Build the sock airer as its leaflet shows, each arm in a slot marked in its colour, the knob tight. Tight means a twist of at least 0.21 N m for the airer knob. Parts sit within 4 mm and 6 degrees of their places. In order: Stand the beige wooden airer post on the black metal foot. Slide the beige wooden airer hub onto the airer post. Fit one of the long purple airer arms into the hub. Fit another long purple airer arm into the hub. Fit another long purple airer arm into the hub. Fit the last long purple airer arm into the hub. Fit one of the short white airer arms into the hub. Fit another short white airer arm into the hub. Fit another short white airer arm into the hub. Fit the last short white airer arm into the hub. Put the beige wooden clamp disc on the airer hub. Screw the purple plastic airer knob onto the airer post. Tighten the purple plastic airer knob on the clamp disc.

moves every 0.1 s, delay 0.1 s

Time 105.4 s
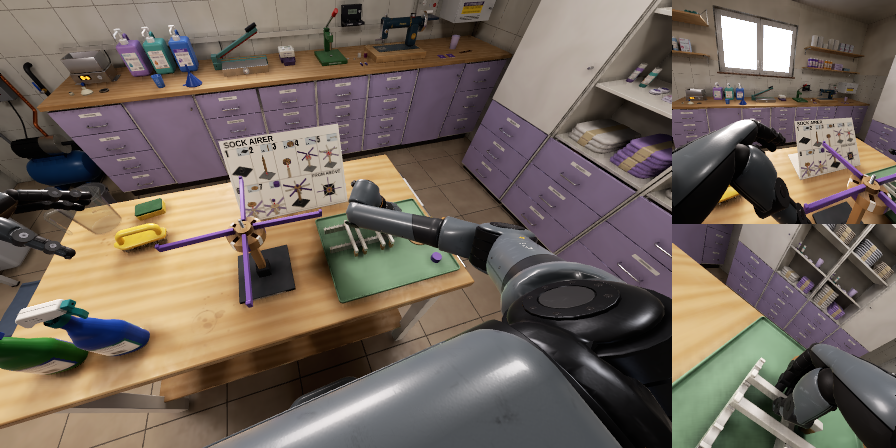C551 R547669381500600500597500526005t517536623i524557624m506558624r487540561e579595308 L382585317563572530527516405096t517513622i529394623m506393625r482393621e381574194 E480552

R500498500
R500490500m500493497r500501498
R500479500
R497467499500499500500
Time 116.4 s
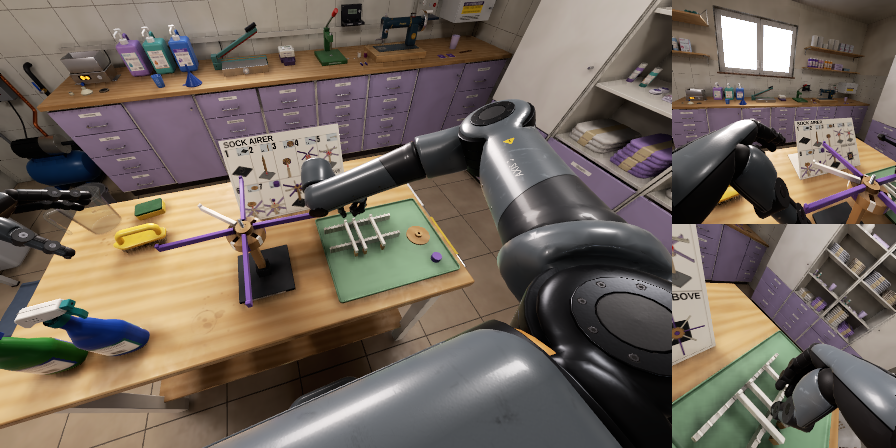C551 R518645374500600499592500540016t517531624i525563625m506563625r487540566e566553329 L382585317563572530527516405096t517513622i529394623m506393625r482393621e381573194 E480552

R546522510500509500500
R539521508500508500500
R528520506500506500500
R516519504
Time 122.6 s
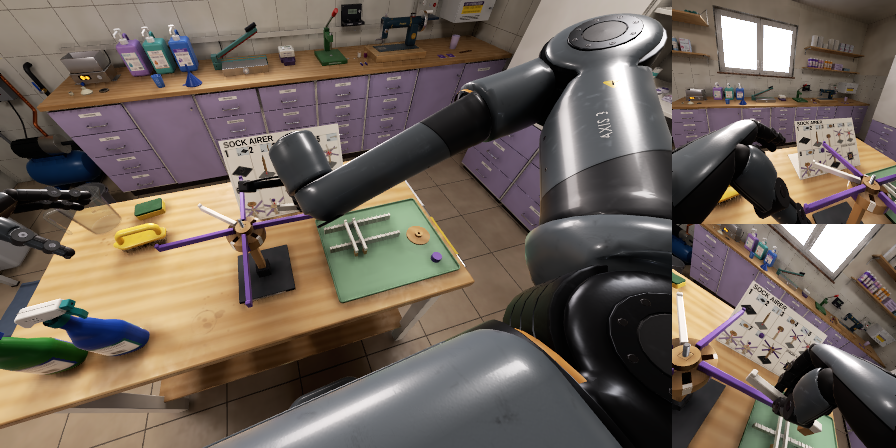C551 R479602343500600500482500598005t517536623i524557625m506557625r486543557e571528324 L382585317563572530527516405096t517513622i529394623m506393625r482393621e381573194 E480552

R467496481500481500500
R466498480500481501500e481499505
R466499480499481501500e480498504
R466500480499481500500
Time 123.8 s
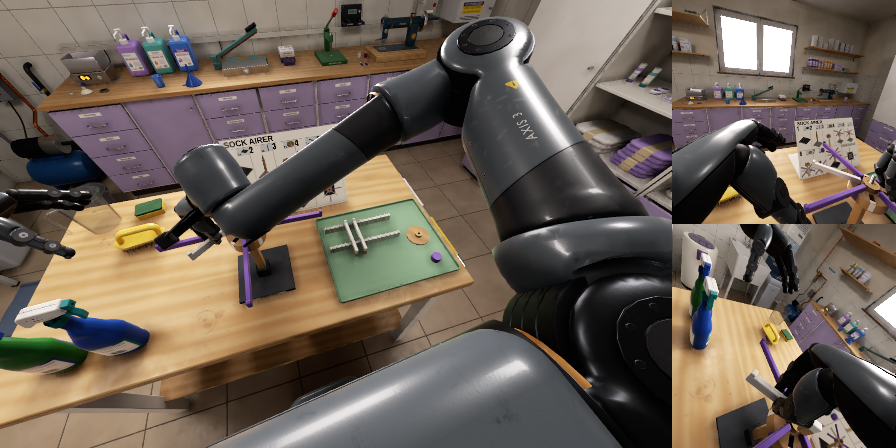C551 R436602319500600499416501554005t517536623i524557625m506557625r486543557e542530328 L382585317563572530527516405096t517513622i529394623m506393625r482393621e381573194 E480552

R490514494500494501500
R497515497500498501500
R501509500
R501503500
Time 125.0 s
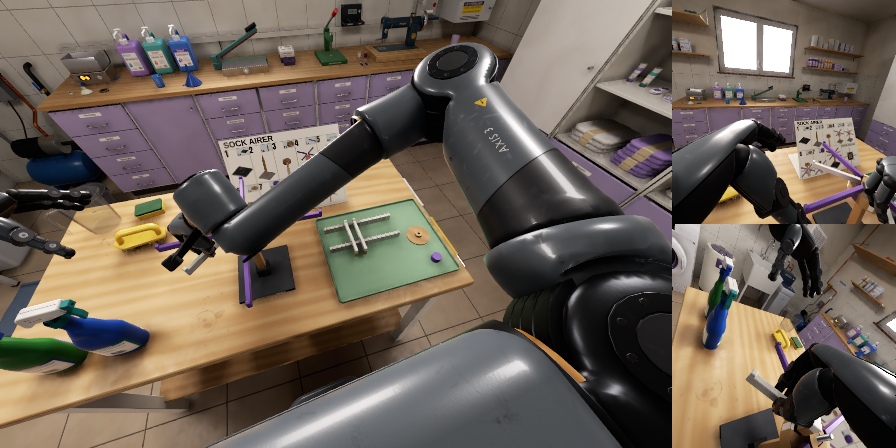C551 R433611318498600503412497548005t517536623i524557625m506557625r486543557e539536329 L382585317563572530527516405096t517513622i529394623m506393625r482393621e381573194 E480552

Re500501500
hold
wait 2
R500500501500500501500
R500501501500500502500
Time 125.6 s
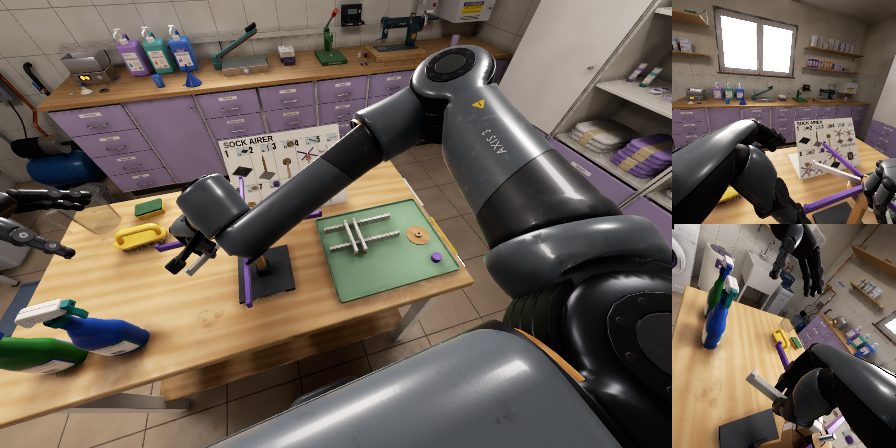C551 R433611318498600503412496548005t517536623i524557625m506557625r486543557e539537329 L382585317563572530527516405096t517513622i529394623m506393625r482393621e381573194 E480552

R501502501500500502500
R501503500
R501504500500500501500
R500505500
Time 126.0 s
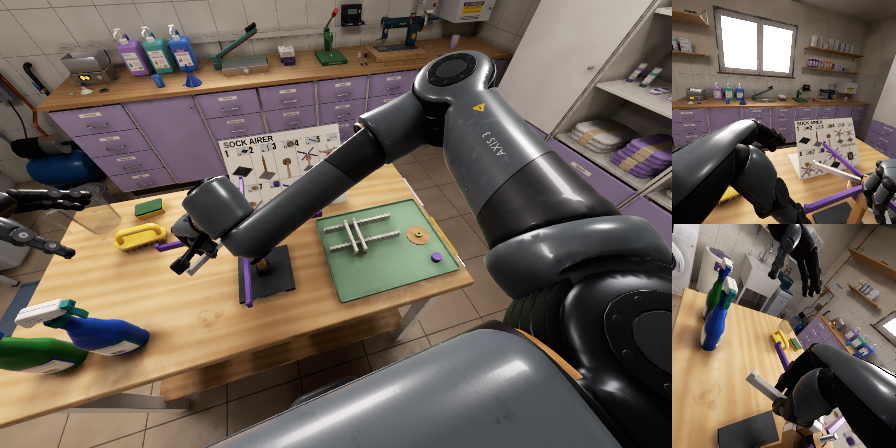C551 R433612318495600503412494548005t517536623i524557625m506557625r486543557e540539329 L382585317563572530527516405096t517513622i529394623m506393625r482393621e381573194 E480552

hold
hold
hold
hold
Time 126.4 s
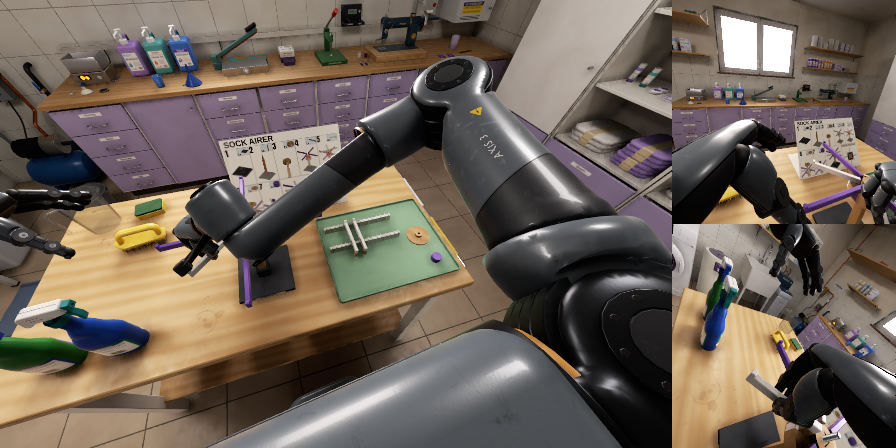C551 R433613318495600503412494548005t517536623i524557625m506557625r486543557e540539329 L382585317563572530527516405096t517513622i529394623m506393625r482393621e381573194 E480552

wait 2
R501505500
R501510499501500500500
R500511499
R500509499501500501500
R500506500501500501500
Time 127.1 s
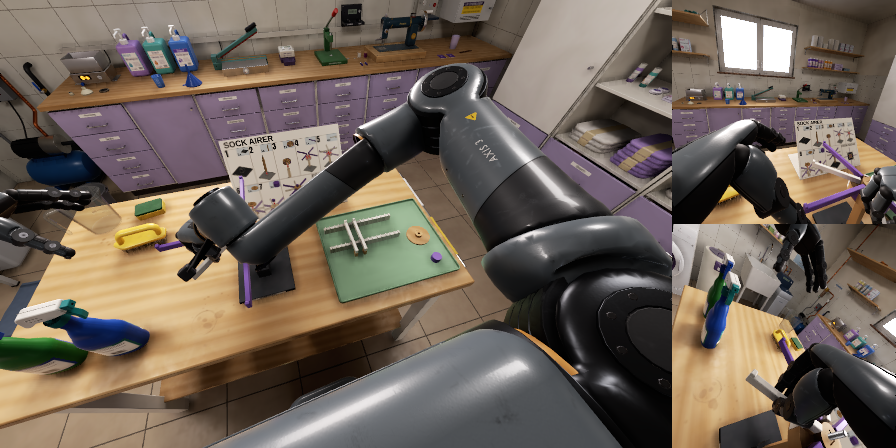C551 R433617318495600504412493548005t517536623i524557625m506557625r486543557e540543330 L382585317563572530527516405096t517513622i529394623m506393625r482393621e381573194 E480552

hold
hold
hold
hold
Rt501508498i500495499m500496499
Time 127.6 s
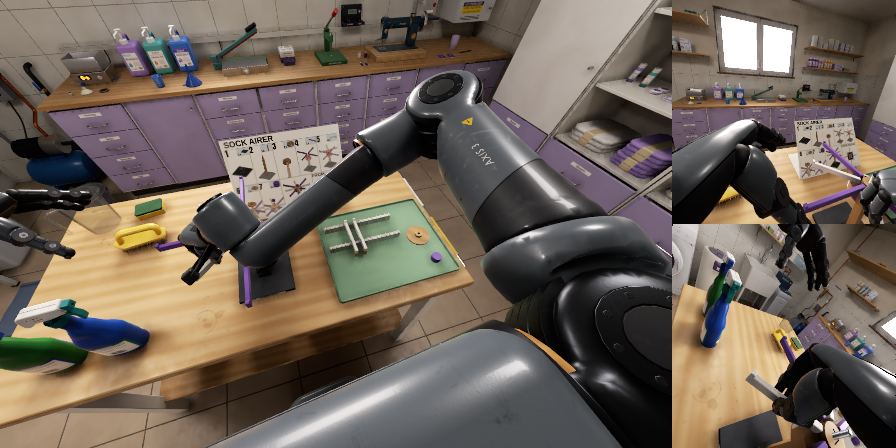C551 R433618318494600505412493548005t517536623i524557625m506557625r486543557e540543330 L382585317563572530527516405096t517513622i529394623m506393625r482393621e381573194 E480552

Rt500501500i500499500m500499500
Rt500499500i500501500m500501500
Rt500499500i500502500m500502500
Rt500498499i500502499m500503499
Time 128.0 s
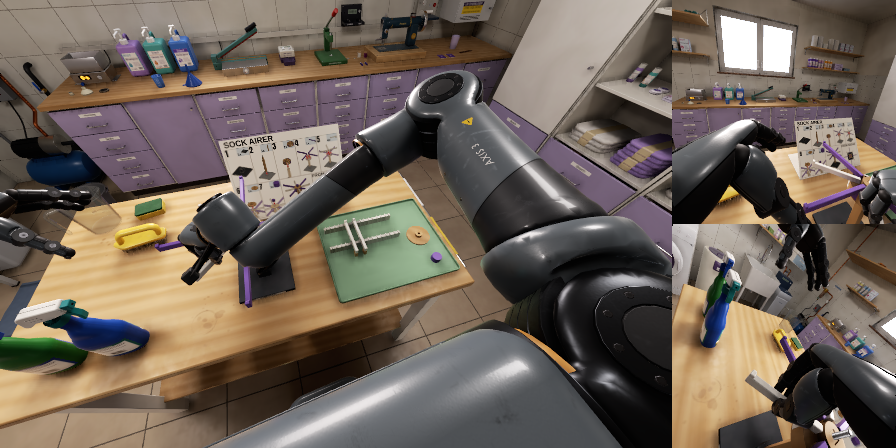C551 R433618318494600505412492548009t517533624i525559625m506559625r486543557e540543330 L382585317563572530527516405096t517513622i529394623m506393625r482393621e381573194 E480552

Rt500498500i500503500m500503500
Rt500496500i500504500m500504500
Rt500498500i500504500m500503500r500499502
Rr500498506
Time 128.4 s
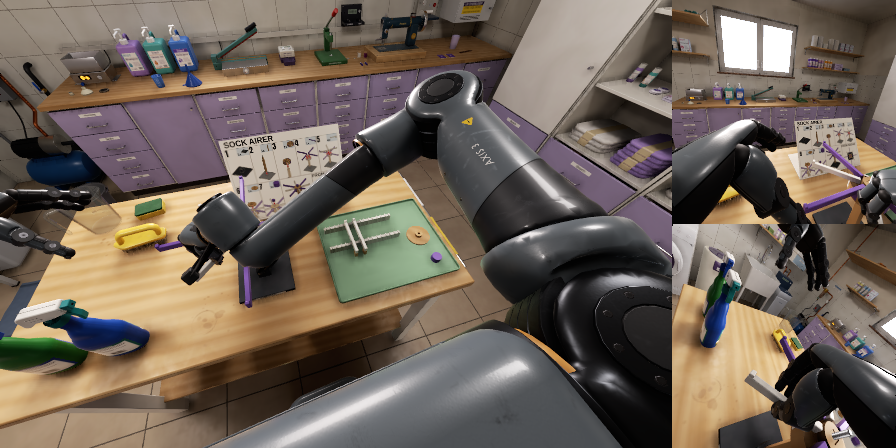C551 R433618318494600505412492548016t516531624i525563625m506563625r487542557e540543330 L382585317563572530527516405096t517513622i529394623m506393625r482393621e381573194 E480552

Rr500497507
Rr500498506
Rr500500505
R501494500i500499500
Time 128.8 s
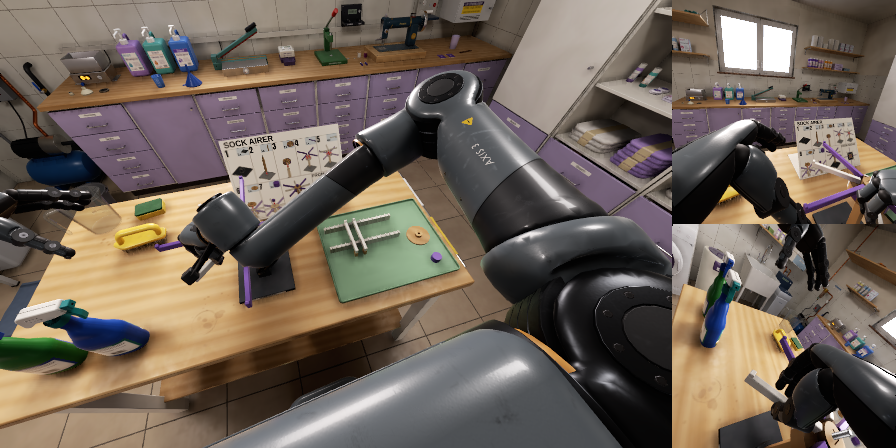C551 R433618318494600505412493548016t516531623i525564625m506563625r487540565e540543330 L382585317563572530527516405096t517513622i529394623m506393625r482393621e381573194 E480552

R500485500
R507481505500498500500r500500501
R522484513500495499500e527480500
R534489522500493499500e539481499
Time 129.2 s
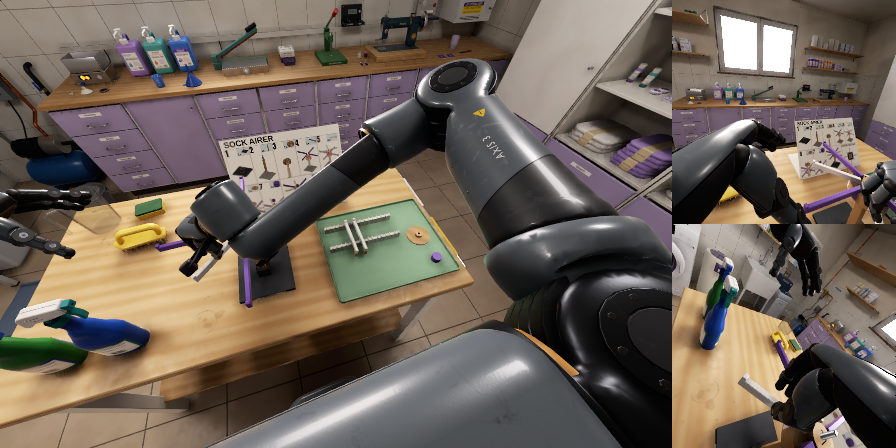C551 R437611321494600505411493545016t517531623i525563625m506563625r487540567e546538330 L382585317563572530527516405096t517513622i529394623m506393625r482393621e382573194 E480552

R542495527499492499500e544484496
R545499529499492499500
R545500529499491499500
R544500529499491499500
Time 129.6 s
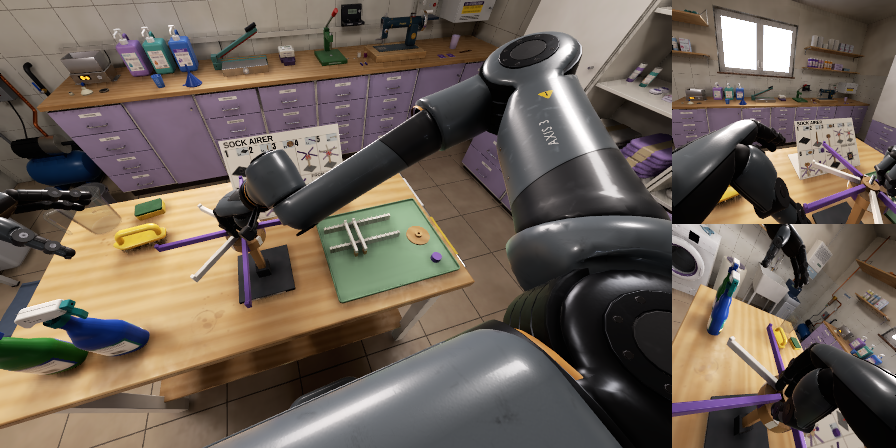C551 R457610334495600503405494532016t516531623i525563625m506563625r487540567e565532327 L382585317563572530527516405096t517513622i529394623m506393625r482393621e381573194 E480552

R543500529500491498500e532478485
R543500528500491498500e524473483
R542500528499492499500e518472483
R542500528499492499500e518485486
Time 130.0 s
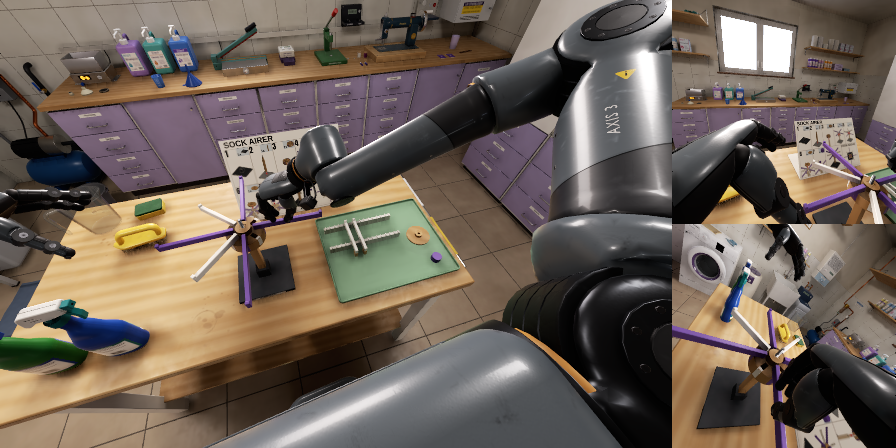C551 R474610344496600502402495521016t516531623i525563625m506563625r487540567e577522320 L382585317563572530527516405096t517513622i529394623m506393625r482393621e381573194 E480552

R542501529500491498500e523500489
R543505528500490498500e524513492
R543510527499490498500
R542518526499489498500
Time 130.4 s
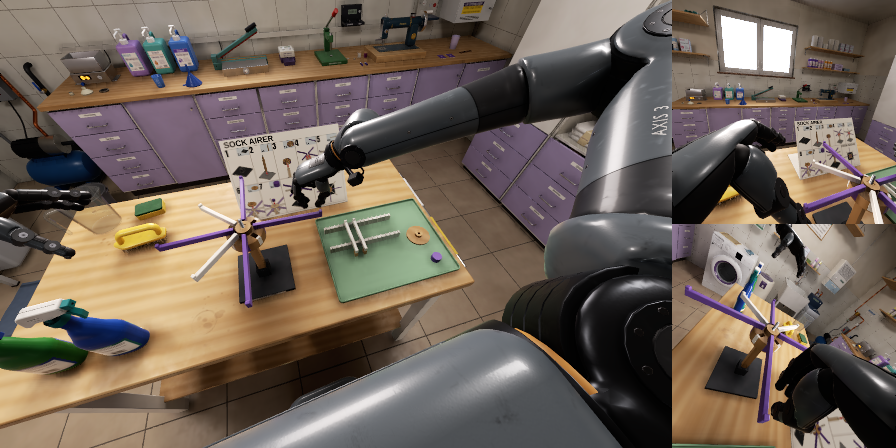C551 R492612356497600501400497508016t516531623i525563625m506563625r487540567e587526316 L382585317563572530527516405096t517513622i529394623m506393625r482393621e381573194 E480552

R538527523499489498500
R532535520500489498500
R525541516500489498500e495524509
R520546513500490498500e490524511
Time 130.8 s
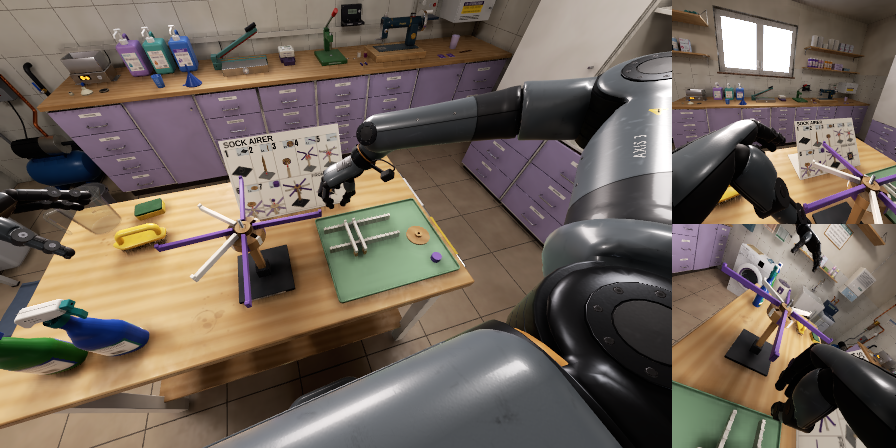C551 R507628365499600499400499490016t516531623i525563625m506563625r487540567e588537318 L382585317563572530527516405096t517513622i529394623m506393625r482393621e381573194 E480552

R517549511500491498500e488527511
R515549509500491499500e488532510
R514547508500491499500e488532508
R512543506501493499500e488530506
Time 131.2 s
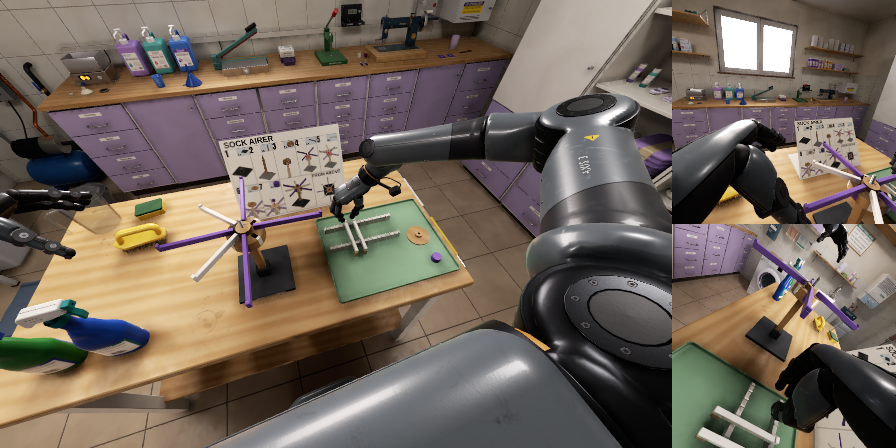C551 R513647369501600499402501478016t516531623i525563625m506563625r487540567e583550322 L382585317563572530527516405096t517513622i529394623m506393625r482393621e381573194 E480552

R508535504501495499500e489522504
R504527502
R502520501
R501515500
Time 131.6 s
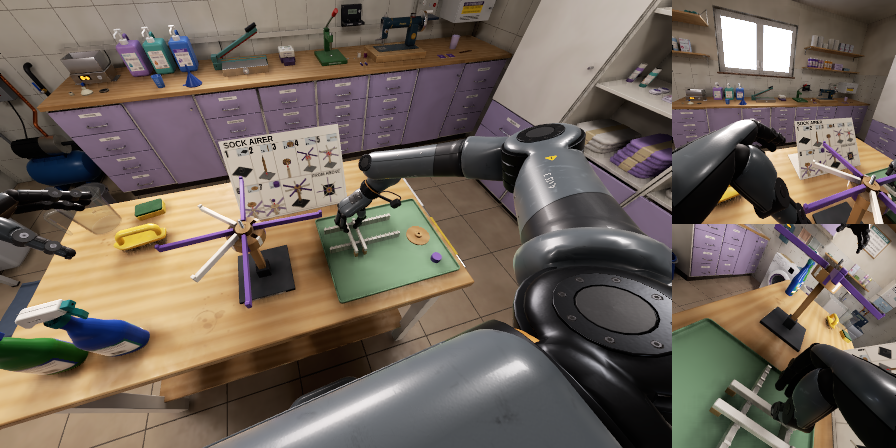C551 R516660370502600499403502474016t516531623i525563625m506563625r487540567e579559324 L382585317563572530527516405096t517513622i529394623m506393625r482393621e381573194 E480552

hold
hold
hold
R500500500
hold
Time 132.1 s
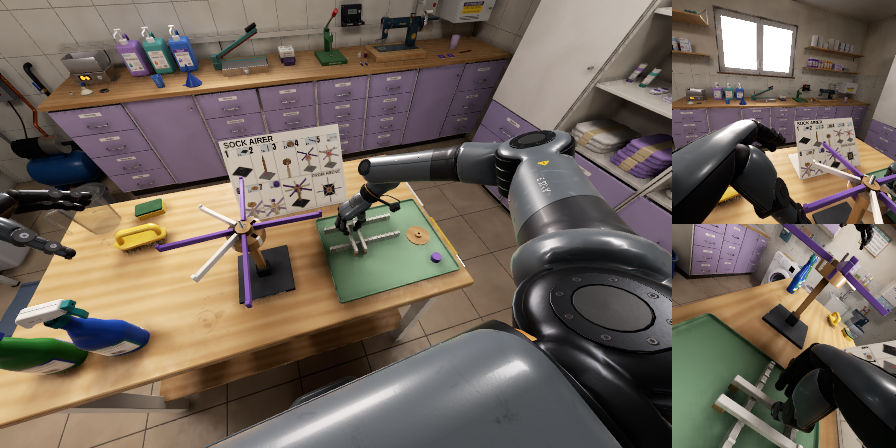C551 R516662370502600500403502474016t516531623i525563625m506563625r487540567e579560324 L382585317563572530527516405096t517513622i529394623m506393625r482393621e381573194 E480552

hold
R500505500500499501500
R500510500500499502500
R500513500
R500512500
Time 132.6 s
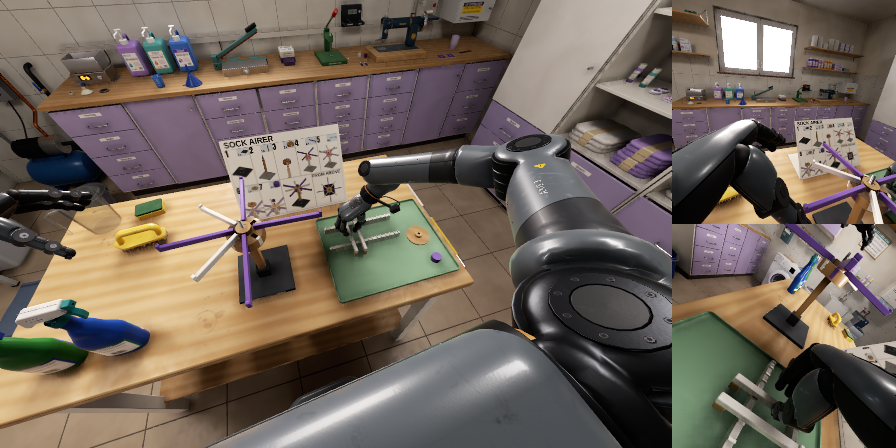C551 R516664370500600500404500473016t516531623i525563625m506563625r487540567e578563324 L382585317563572530527516405096t517513622i529394623m506393625r482393621e381573194 E480552

R500511500
R500509500
hold
R501502500
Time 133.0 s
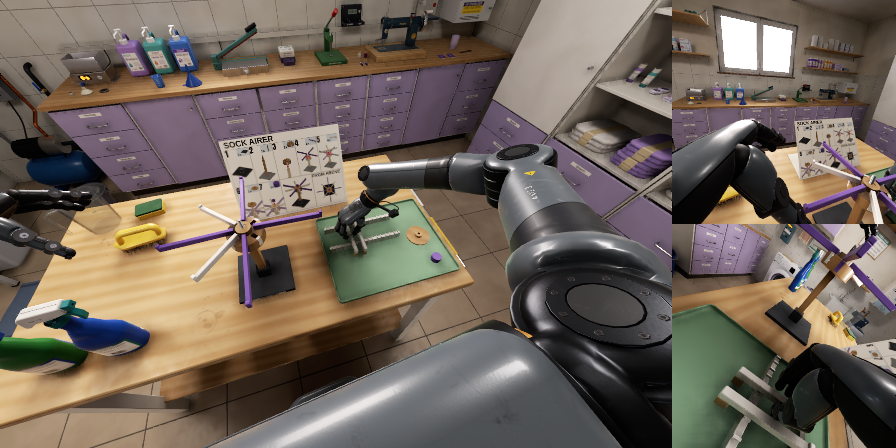C551 R516669370500600499404500473016t516531623i525563625m506563625r487540567e576566323 L382585317563572530527516405096t517513622i529394623m506393625r482393621e381573194 E480552

hold
hold
Rt500502500i500497500m500497500
Rt500504500i499494500m500495500
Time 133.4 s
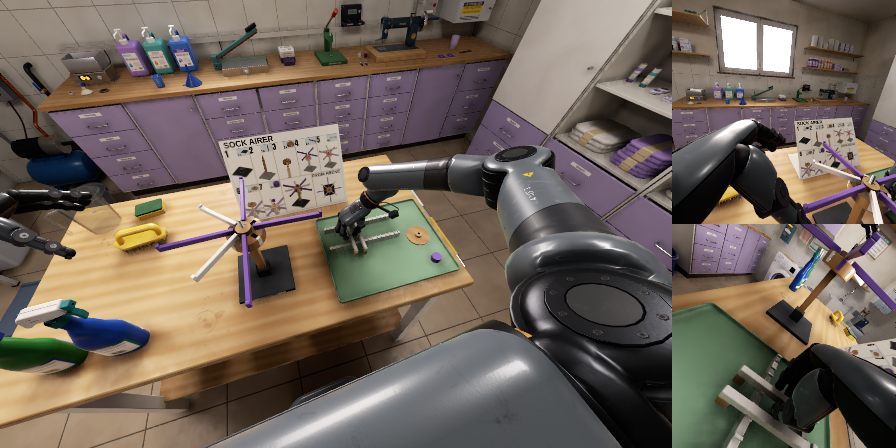C551 R516669370500600500404500473014t517532623i525562625m506562625r487540567e576566323 L382585317563572530527516405096t517513622i529394623m506393625r482393621e381573194 E480552

Rt500504500m500495500
Rt500504500i499494500m500495500
Rt500502500i500498499m500494499
Rt501503499i500497499m500498499
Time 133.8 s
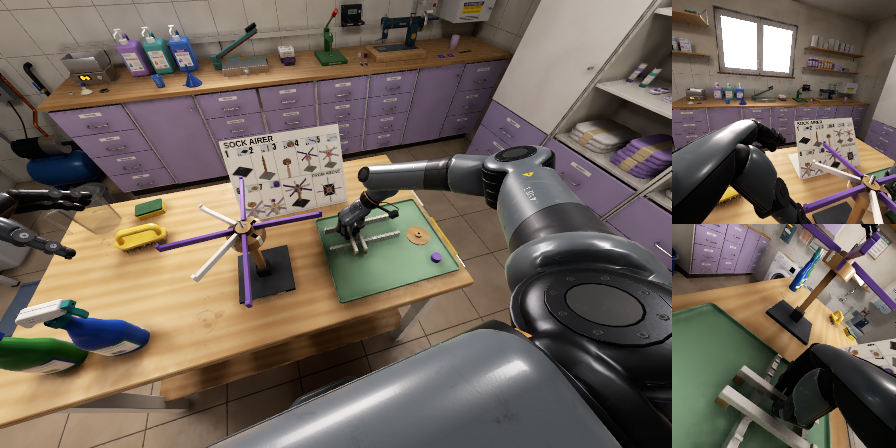C551 R516669370500600500404500473007t516534624i524557625m506558625r487540567e576566323 L382585317563572530527516405096t517513622i529394623m506393625r482393621e381573194 E480552

Rt501509497i500495498m500497498r500500498
Rt502515495i499492497m500495497r500500497
Rt502515495i499491497m500493497
Rt502515495m500492496r500500497
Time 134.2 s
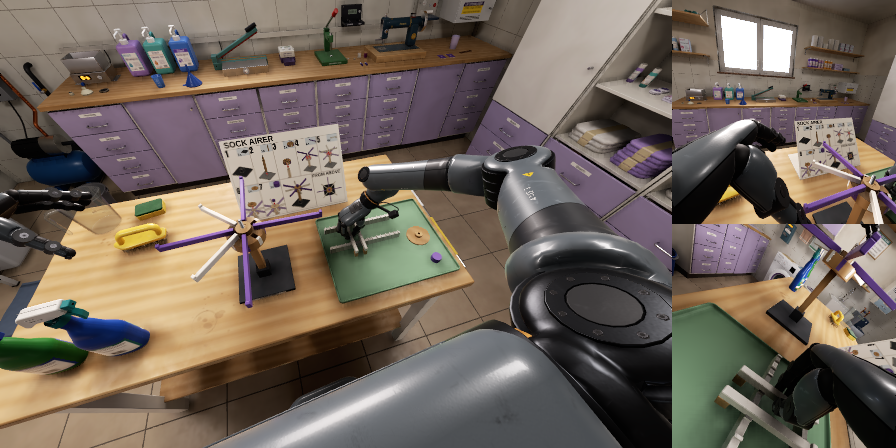C551 R516669370500600500404500473005t517536623i524557625m506557625r487540564e576566323 L382585317563572530527516405096t517513622i529394623m506393625r482393621e381573194 E480552

Ri499491497r500500497
hold
Rm500493497r500500497
hold
R500498500
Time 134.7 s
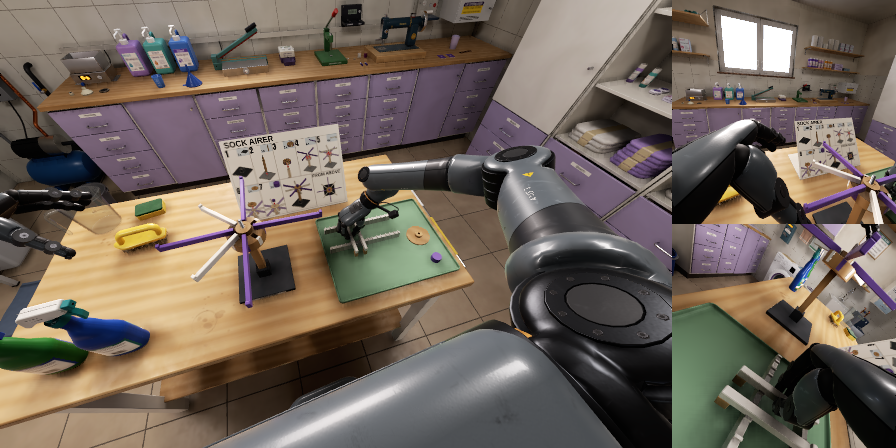C551 R516669370500600500404500473005t517535623i524557625m506557624r487540560e577566323 L382585317563572530527516405096t517513622i529394623m506393625r482393621e381573194 E480552

R500490500r500501497e503491501
R500479500e506481501
R500466500501502500500
R500457500500505500500
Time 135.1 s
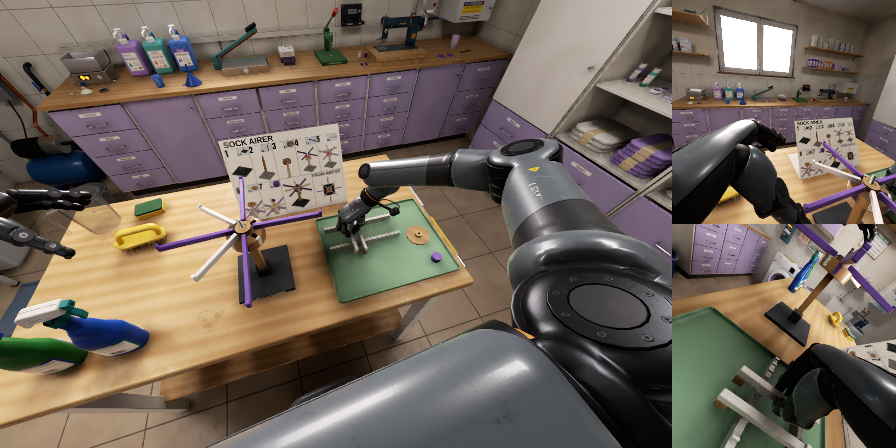C551 R516663370500600500404500474005t517535623i524557625m506557624r487541557e580559323 L382585317563572530527516405096t517513622i529394623m506393625r482393621e381573194 E480552

R499458500500510500500r500501499
R499463500500516500500
R500466500500518500500e516468490
R500466500500519501500e514469490
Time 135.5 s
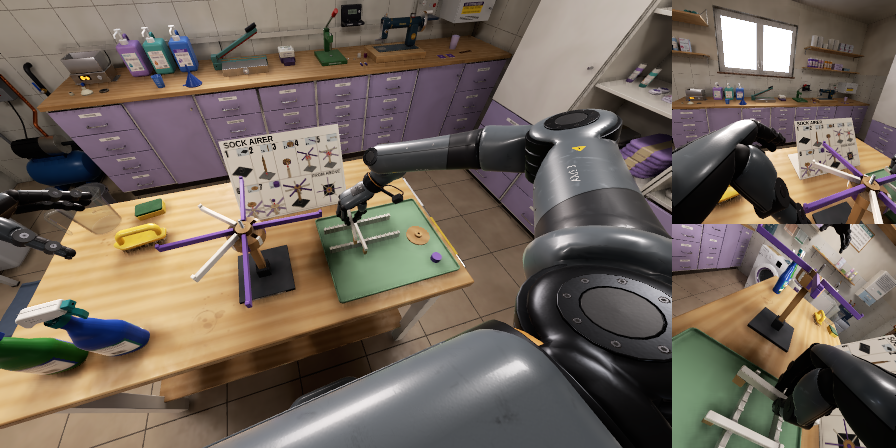C551 R515646370500600500400500491005t517535623i524557625m506557624r487542556e587546320 L382585317563572530527516405096t517513622i529394623m506393625r482393621e381573194 E480552

R500466500499519501500e512470489
R500466500499519500500e510469488
R501467500500518500500e507469488
R500467500500518500500e506469487
